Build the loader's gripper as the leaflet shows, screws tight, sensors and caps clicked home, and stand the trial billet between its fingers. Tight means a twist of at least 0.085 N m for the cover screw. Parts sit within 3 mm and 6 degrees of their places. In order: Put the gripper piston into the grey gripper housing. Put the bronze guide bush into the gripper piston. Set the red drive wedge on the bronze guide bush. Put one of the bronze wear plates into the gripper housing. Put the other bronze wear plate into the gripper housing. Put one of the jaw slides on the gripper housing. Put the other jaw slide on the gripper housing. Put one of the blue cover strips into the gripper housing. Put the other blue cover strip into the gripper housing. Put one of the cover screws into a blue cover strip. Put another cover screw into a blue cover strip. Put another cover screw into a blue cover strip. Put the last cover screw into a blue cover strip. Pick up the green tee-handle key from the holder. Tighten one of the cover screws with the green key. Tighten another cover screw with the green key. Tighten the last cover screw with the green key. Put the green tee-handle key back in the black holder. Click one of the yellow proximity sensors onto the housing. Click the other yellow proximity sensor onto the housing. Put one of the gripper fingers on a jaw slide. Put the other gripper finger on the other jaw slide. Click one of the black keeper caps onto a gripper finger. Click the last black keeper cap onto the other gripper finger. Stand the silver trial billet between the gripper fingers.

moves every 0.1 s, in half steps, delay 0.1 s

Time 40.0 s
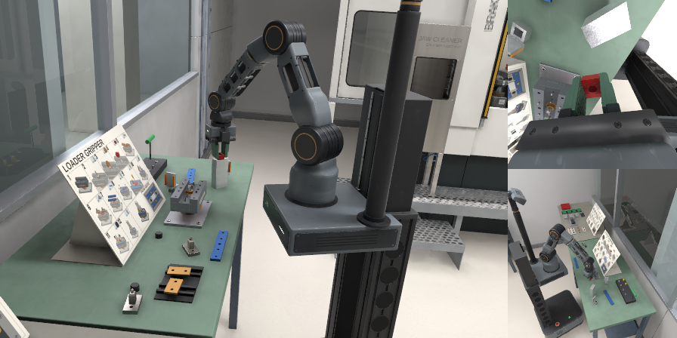C520 R473627620500600501592499538023e521519578

R450502390500540502500
R450504390500540500500
R452506392498538500500
R457514401498534500500
R465522419498526500500
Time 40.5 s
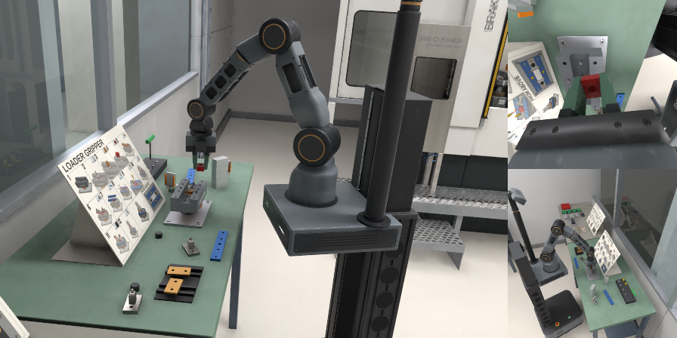C520 R460628591500600501600500502023e516518567

R475526448498516502500
R488524475
R495516490
R498510496500500500500
hold
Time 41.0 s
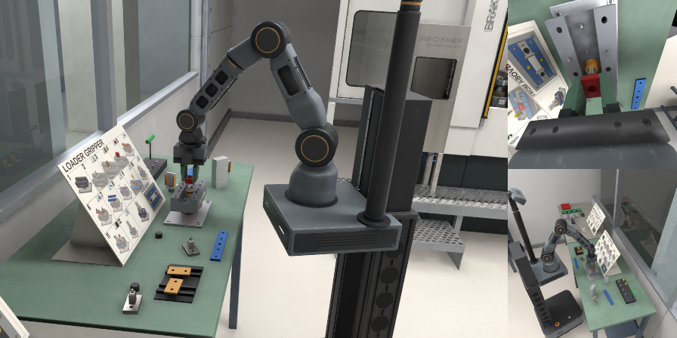C520 R456633581500600501600500492023e511520566

hold
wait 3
R500502502
R500506504
R500508504
R500510502
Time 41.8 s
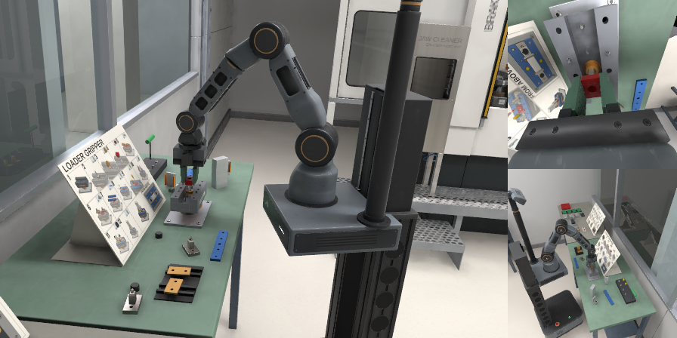C520 R456634582500600501600500492023e510521566

R500510500
R500510500
R500510500
R500510500
R500512500
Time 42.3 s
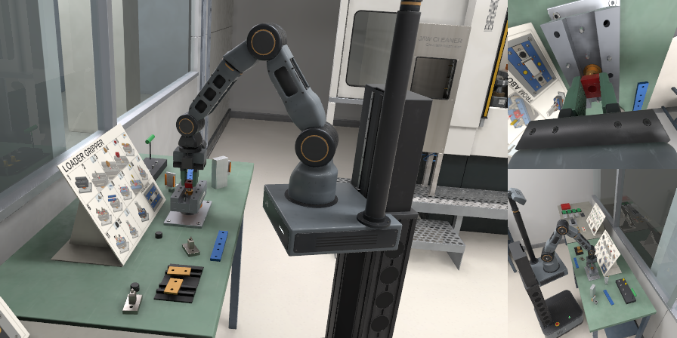C520 R456637582500600501600500492023e508522567

R500512500
R500510500
R500508500500500500510
R500506500500500500508
hold
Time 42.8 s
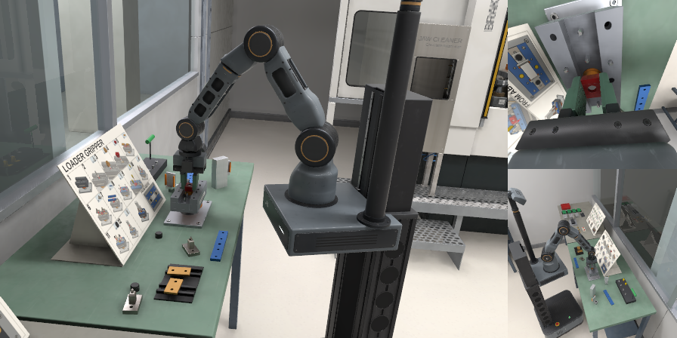C520 R456640582500600501600500492023e507523567

hold
hold
R500500500
hold
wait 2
R500482500
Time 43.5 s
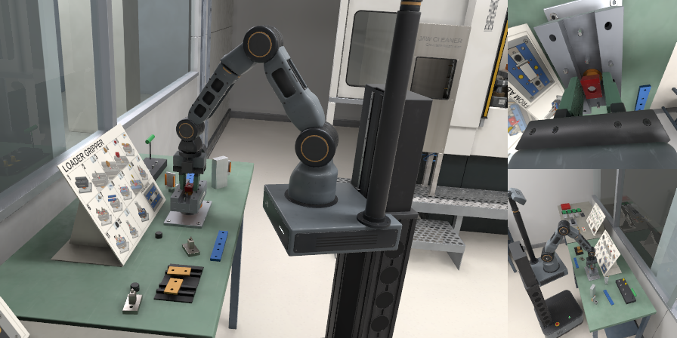C520 R456640582500600501600500492031e507523567

R499466494500500500518
R501458468
R505460437
R506474409
R507492391500502498500
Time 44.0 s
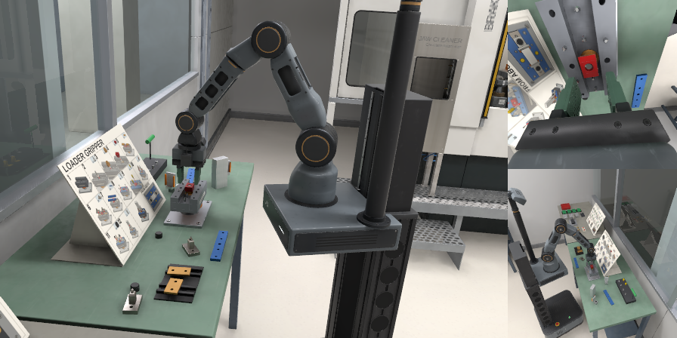C520 R456631572500600501600501492049e514518561

R506506383
R506514381
R508518381
R508518381498502500500
R506518381
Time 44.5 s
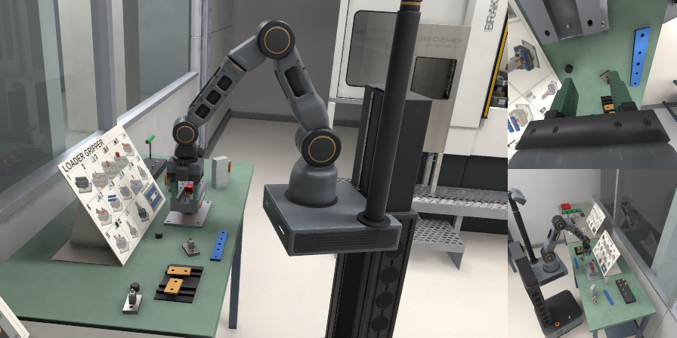C520 R458633541500600502600500491049e512519548

R506520383
R506520383
R506520381498502500500
R508520381
R508520381
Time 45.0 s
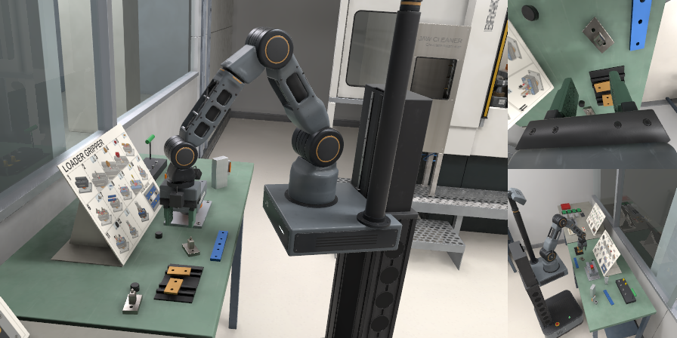C520 R459638509500600501599500490049e509525532

R506524381
R504532387498502500500
R504544405
R504552427
R502546458
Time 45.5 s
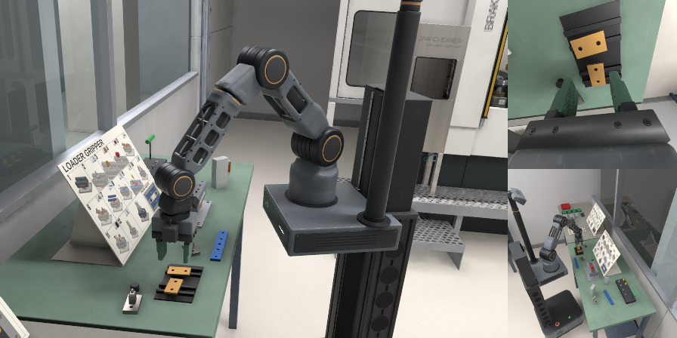C520 R460647480500600501599500489049e505537516

R500534482
R499520494
R498508498498500500500
hold
R500502502
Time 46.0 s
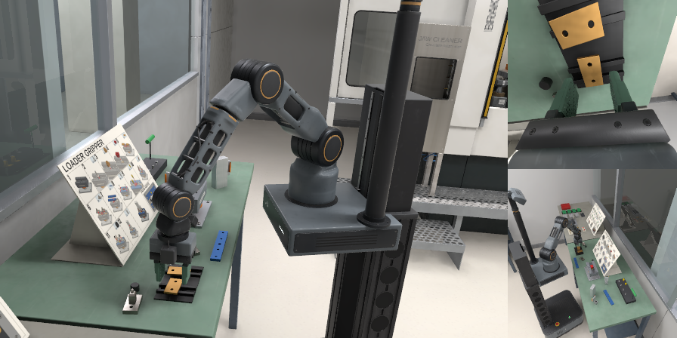C520 R460653476500600500599500489049e503540514

hold
hold
R500508498500500500497
R500516496
R500520496
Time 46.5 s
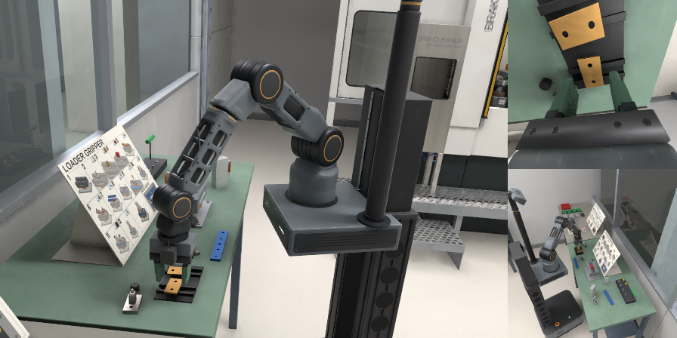C520 R460655476500600500599500489049e503542513

R500518498
R500516500
R498512500
R498506500
R500502500
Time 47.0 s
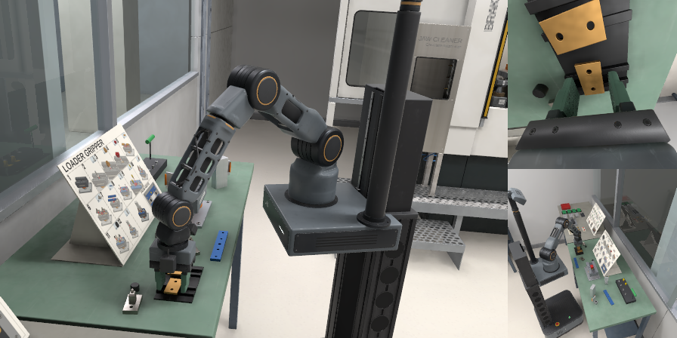C520 R460659475500600500599500489046e501544512

R500500500500502500473
hold
hold
hold
hold
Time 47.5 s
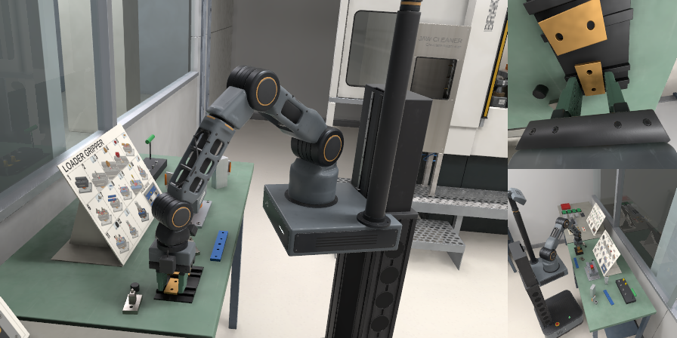C520 R460659475500600500599500488032e501544512

hold
hold
hold
R500484504
R499468514
R497454538
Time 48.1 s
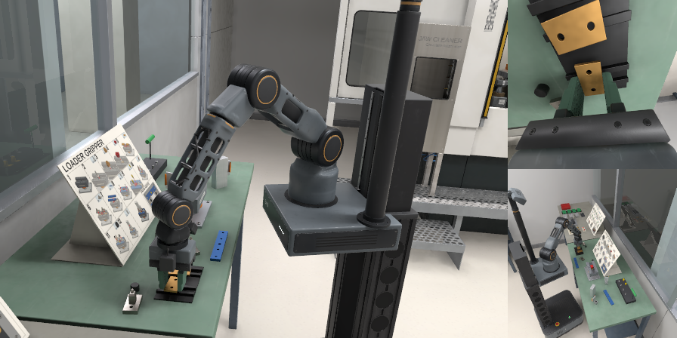C520 R460655478500600500599500488031e502542513

R496452565500498500500
R494452589
R491458605
R490464611
R492470611502498498500
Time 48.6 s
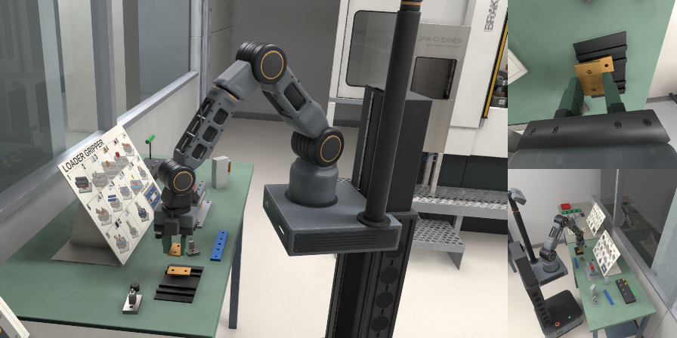C520 R458644500500600499599500489031e506529529

R492472613
R492472615502498500500
R490474615
R490474613502498500500
R490474613
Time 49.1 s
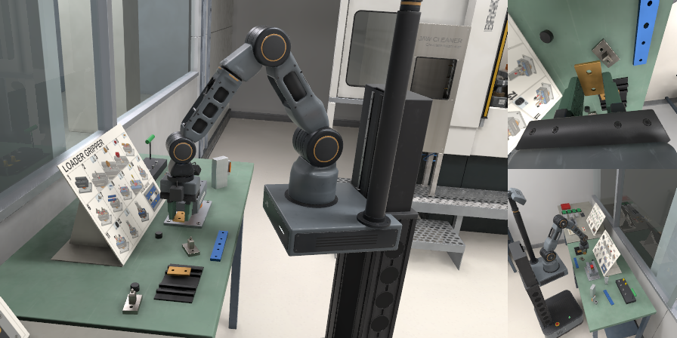C520 R456636531500600500600500491031e509521545

R492474615
R490478615502498500500
R490486613
R491504599
R493520581
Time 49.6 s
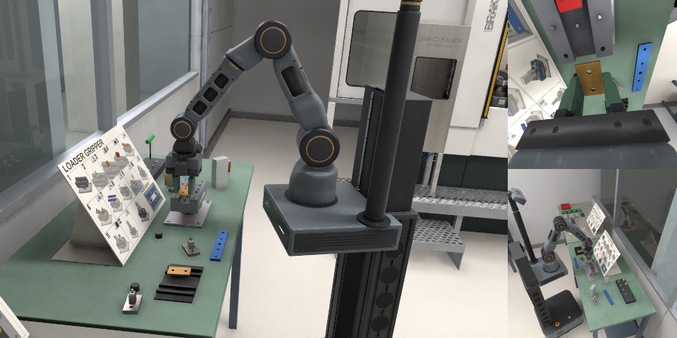C520 R455633561500600500600499492031e511519558

R494528551
R498526520500498500500
R498518504
R498508502
hold
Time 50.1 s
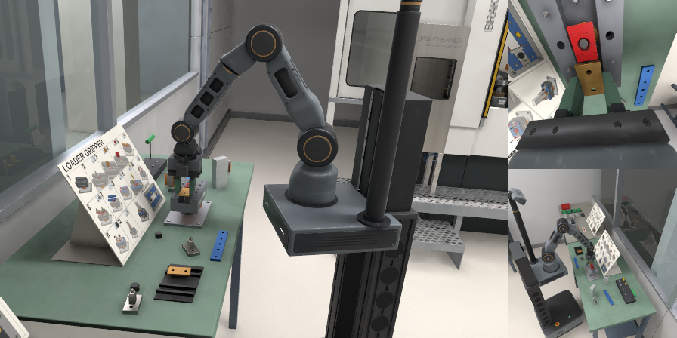C520 R454638568501600500600499493031e507522561

R500502500
hold
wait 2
R502502502
R504504502
R504508500
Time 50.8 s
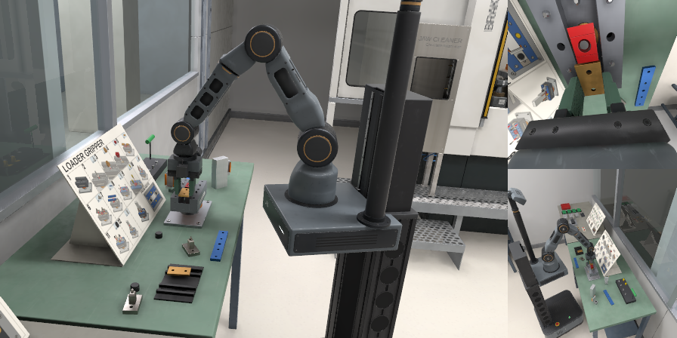C520 R454639568501600500600499493031e507522561

R502510500500500500510
R500506500500500500506
hold
hold
hold
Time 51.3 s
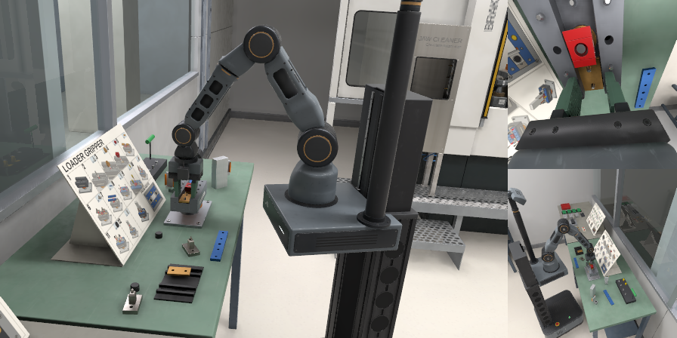C520 R455640568500600500600500493037e506523561

hold
R502480498
R501462492500496500512
R506460457500476500500
R509470419500454500500
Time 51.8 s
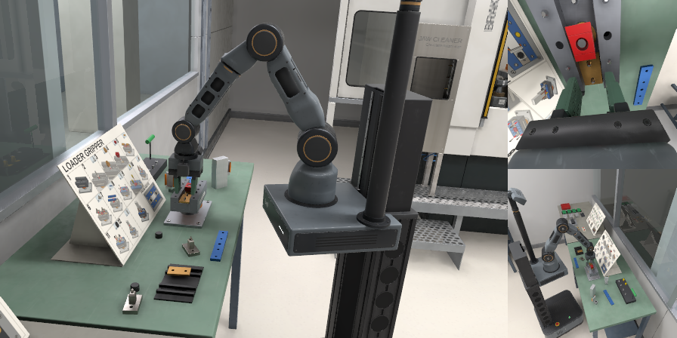C520 R455635566500600500600500496038e511520559

R513488392500436500500
R516506380500426500500
R515518374500422500500
R515524374500422500500
R515526376498422500500
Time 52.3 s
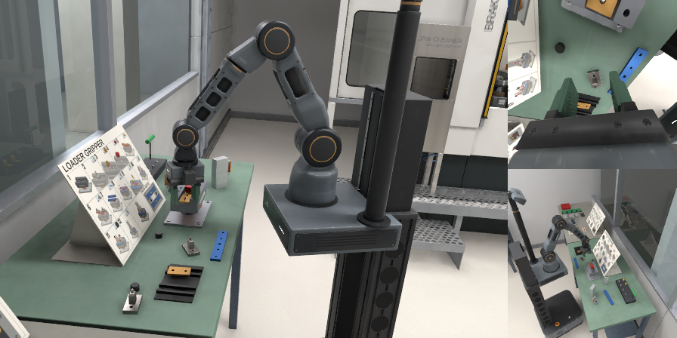C520 R458635535500600501583499556049e512520545

R515528376498420498500
R515532376500420498500
R515538378500422500500
R513548394498428500500
R511556417498440500500
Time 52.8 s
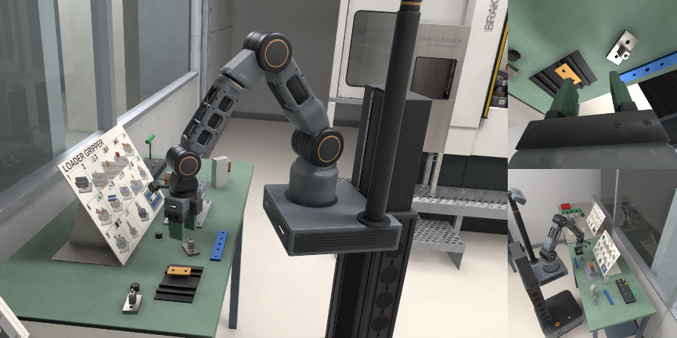C520 R462643503500600501524499597049e507528528

R506550451498462500500
R502538480498484500500
R498522496498496500500
R498512500
hold
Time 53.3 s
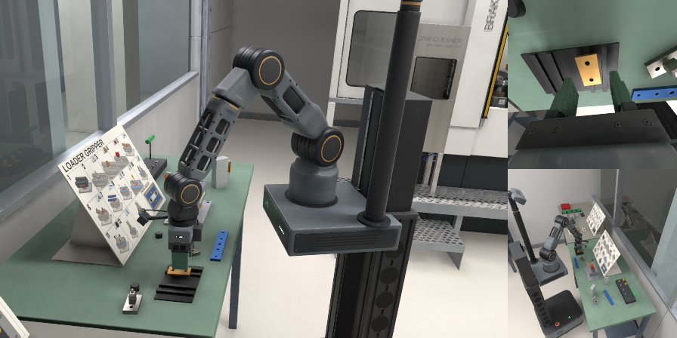C520 R463653494500600501500499600049e503534522

R502500498
R500500498500498500500
R500500500
R500500502500500500500
R500502500500502500497
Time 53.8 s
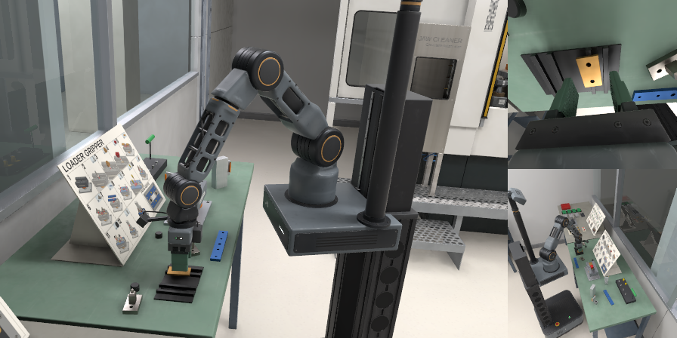C520 R463654493500600500500500600049e503534522

R500512498
R502522496
R502524498
R502520500
R500512500
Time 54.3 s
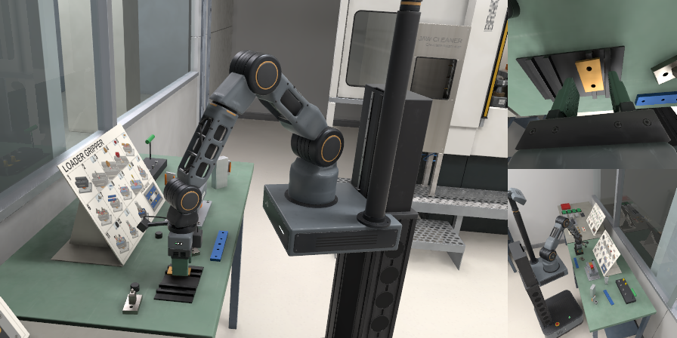C520 R463658493500600501500499600046e501537520

hold
hold
R500500500498500500473
hold
hold
